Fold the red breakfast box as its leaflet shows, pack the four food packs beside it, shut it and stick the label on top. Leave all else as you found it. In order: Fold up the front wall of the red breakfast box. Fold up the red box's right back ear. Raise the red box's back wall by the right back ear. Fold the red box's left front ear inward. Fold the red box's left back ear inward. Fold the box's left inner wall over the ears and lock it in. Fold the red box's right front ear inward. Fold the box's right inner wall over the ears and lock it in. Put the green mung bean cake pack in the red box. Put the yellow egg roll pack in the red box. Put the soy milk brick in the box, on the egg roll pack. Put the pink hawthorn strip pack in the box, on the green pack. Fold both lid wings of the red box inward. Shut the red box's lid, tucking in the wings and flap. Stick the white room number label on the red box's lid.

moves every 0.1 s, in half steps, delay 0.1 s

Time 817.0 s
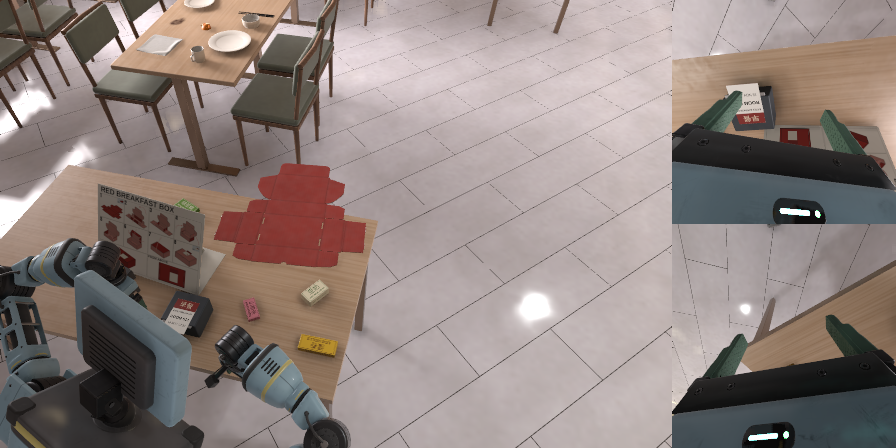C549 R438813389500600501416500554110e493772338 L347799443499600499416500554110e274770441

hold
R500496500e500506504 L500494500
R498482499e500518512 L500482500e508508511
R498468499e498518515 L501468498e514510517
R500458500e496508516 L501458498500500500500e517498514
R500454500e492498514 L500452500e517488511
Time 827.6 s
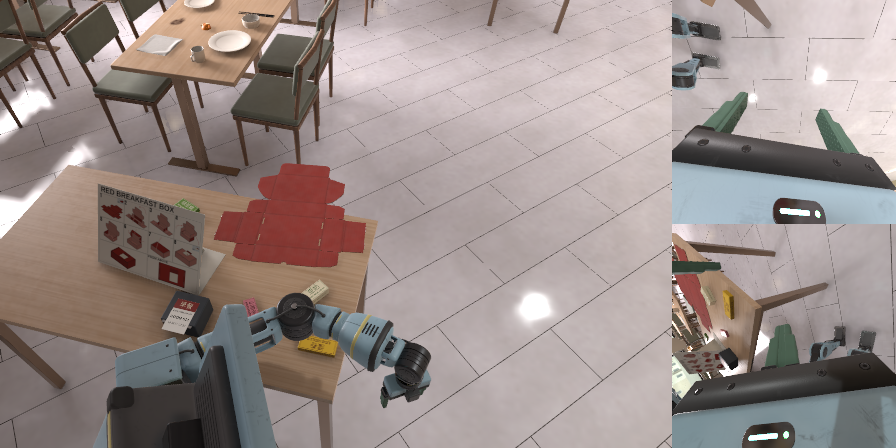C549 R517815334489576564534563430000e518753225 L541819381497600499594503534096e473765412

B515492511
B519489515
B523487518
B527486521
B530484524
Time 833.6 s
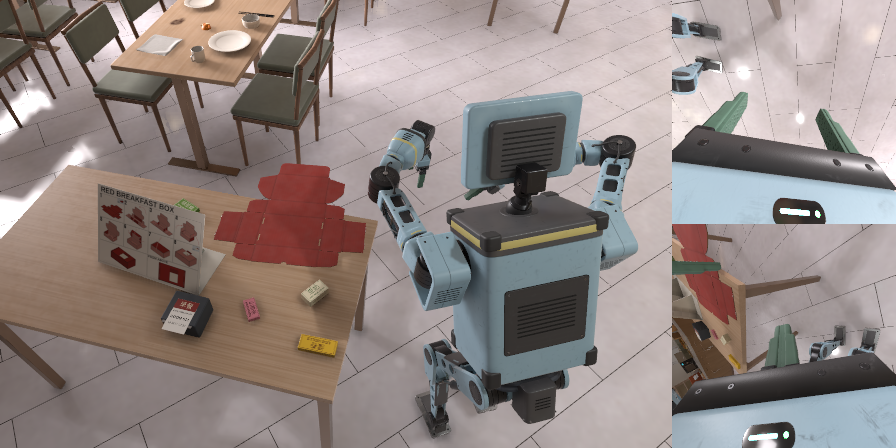C549 R617815571435576494572564528000e725753562 L573819599501600497474503597096e536765533

B554472543
B556472544
B558471546
B560469548
B561468550
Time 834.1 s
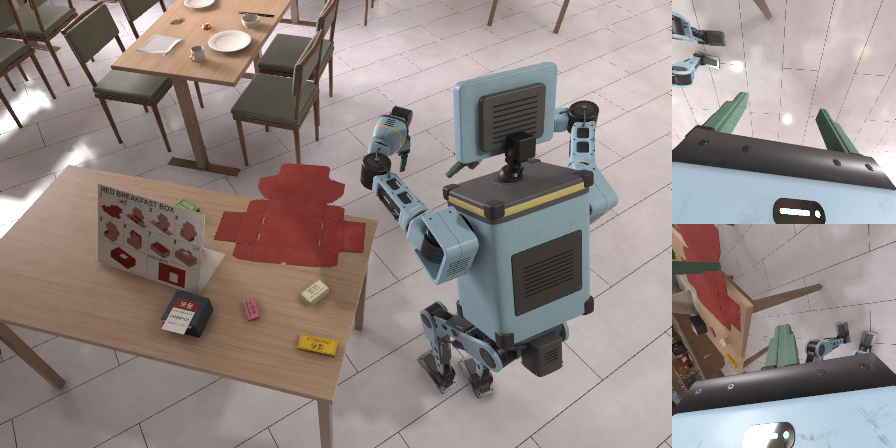C549 R604815601437576483566564540000e711753611 L555819621501600497458503591096e530765550

B563468550
B564468551
B565467552
B566467553
B566467552
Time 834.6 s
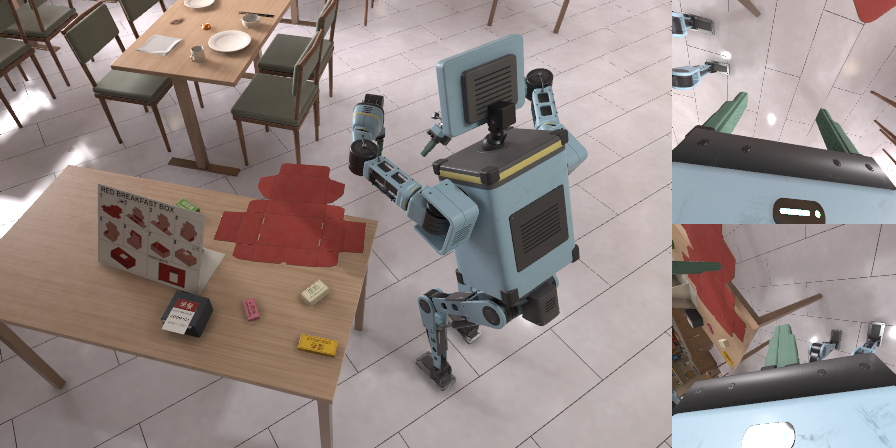C549 R579815635442576470556564553000e685753663 L527819644502600498439503579096e519765567

B566467552
B566467552
B566467552
B565467552
B563468551
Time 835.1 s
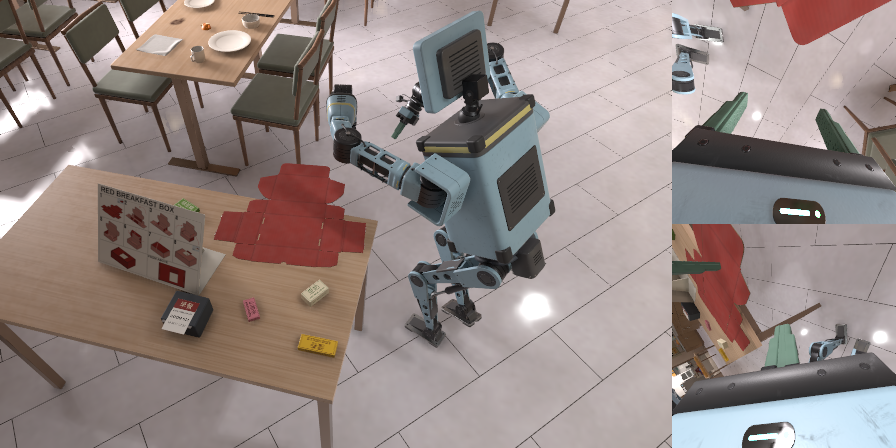C549 R551815661450576459544564563000e649753710 L498819659502600498425503566096e505765582

B562468549
B560469548
B559470547
B557471545
B554472543
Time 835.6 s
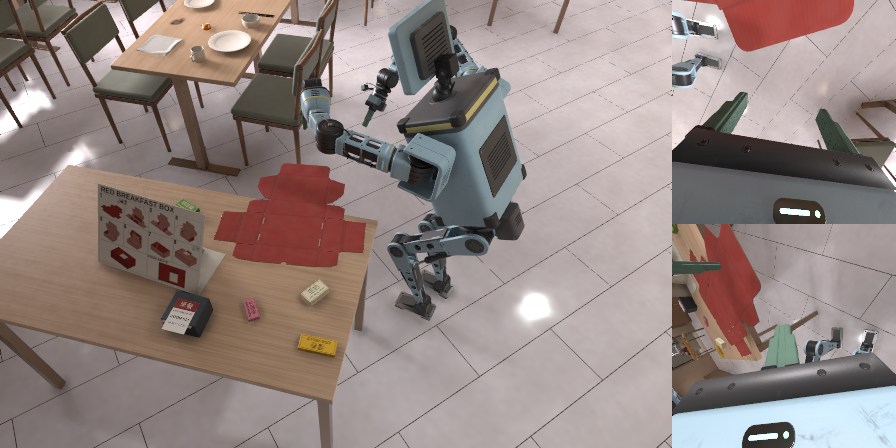C549 R521815679458576451532564570000e608753745 L469819668503600498414503551096e490765594

B551473542
B549475539
B546476537
B543477534
B540479532
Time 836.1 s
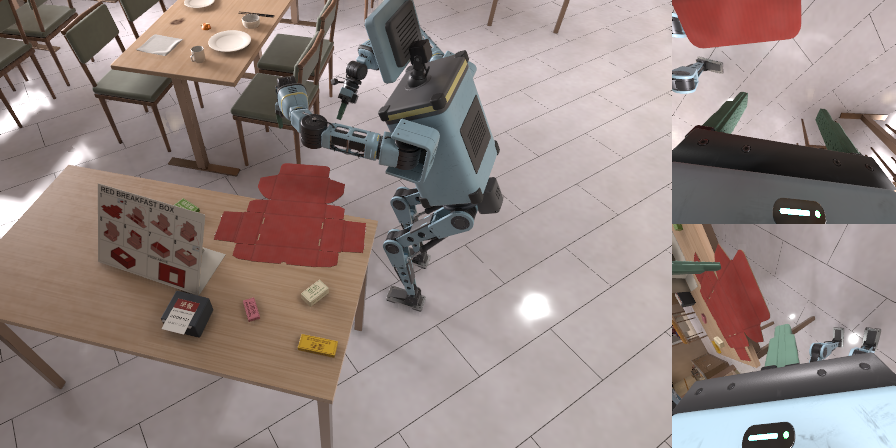C549 R498815688465576445523564574000e571753768 L448819671503600499408503539096e477765600

B536481529
B532483526
B528485523
B525487520
B521488517
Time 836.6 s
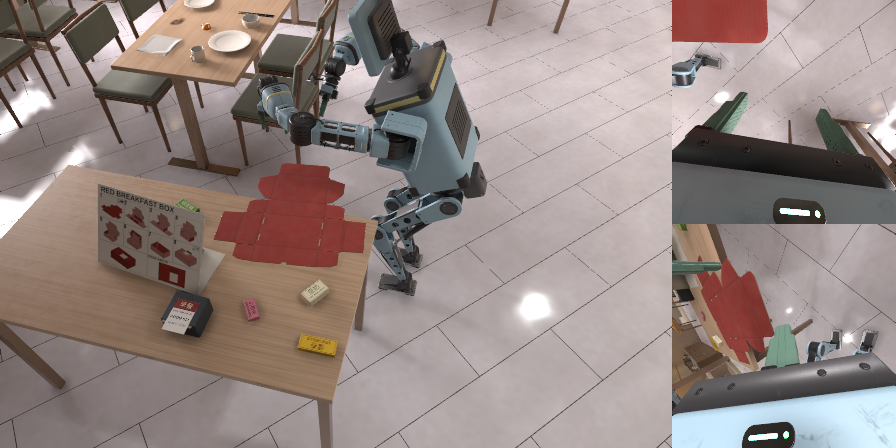C549 R480815693470576442516564576000e545753779 L432819671503600499405503530096e468765604

B517490514
B513493510
B508496507
B504498504
B502498503
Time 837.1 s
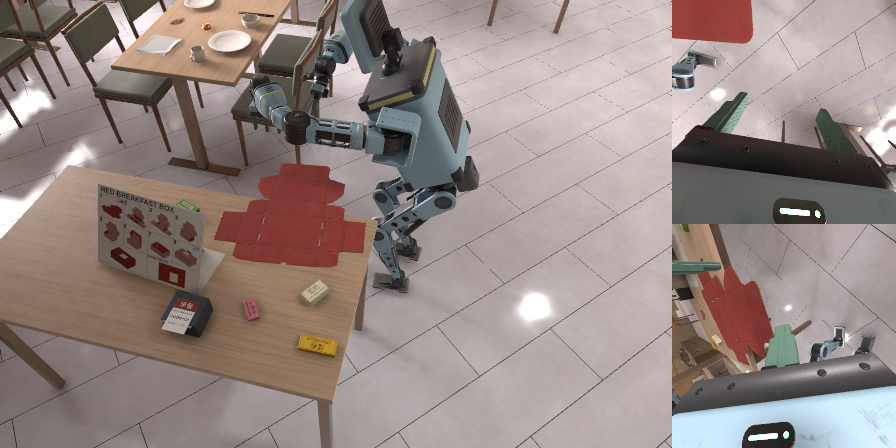C549 R473815694472576441513564576000e535753783 L426819670503600499404503527096e464765605

B502497506
B504495513
B507492520
B510489527
B513487533
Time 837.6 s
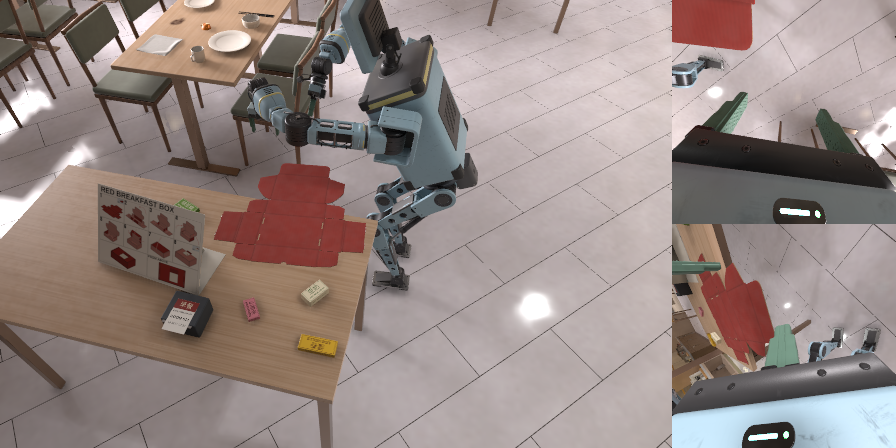C549 R469815691476576440508564577000e526753784 L423819665503600499402503521096e465765602

B515484539
B517482546
B519480552
B521479556
B523477561
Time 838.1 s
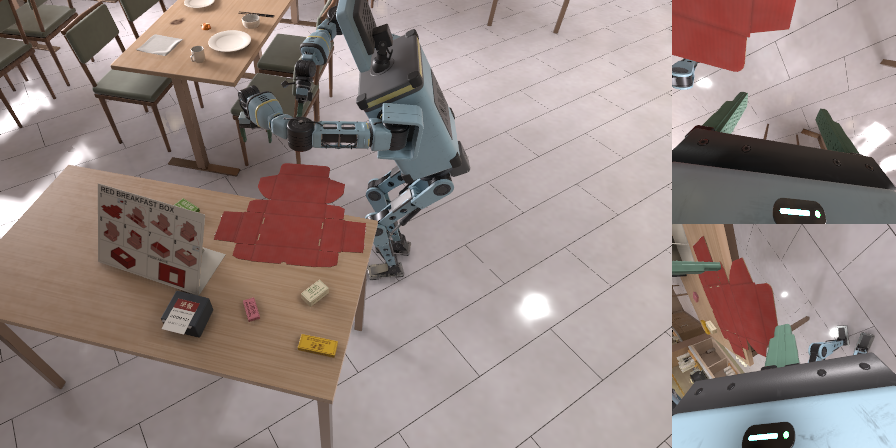C549 R454815681488576436492564577000e495753784 L415819646503600500400503501096e468765594

B525475566
B527473570
B528472573
B529472576
B530471579
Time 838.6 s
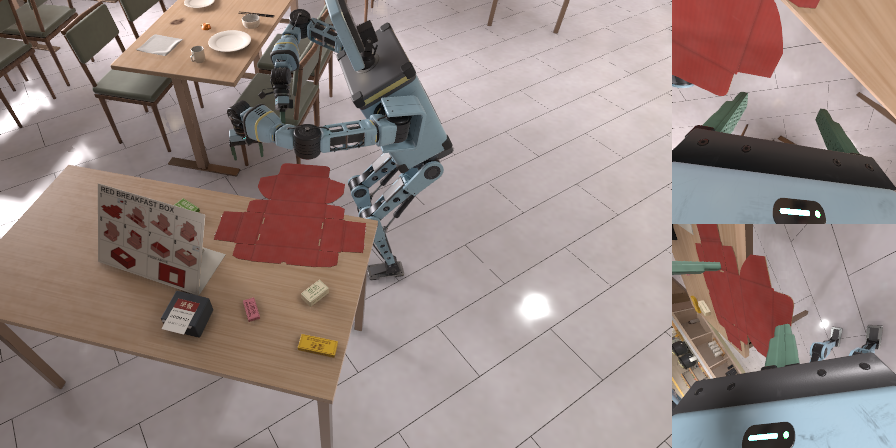C549 R440815665505576435474564573000e450753773 L410819621503600501403503476096e476765583

B531470581
B531469582
B531469583
B532469584
B532469583
